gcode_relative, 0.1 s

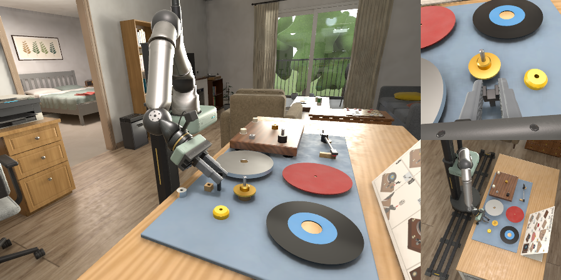R 456 -528 64, 82 -3 -57, -4 -100 0, 19. Base. Camera 665 -998 343, -42 85 -33, 90 43 -4

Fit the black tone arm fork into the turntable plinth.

G91 G1 X0.0 Y0.0 Z9.6 A0.0 B0.0 C0.0 S0.0
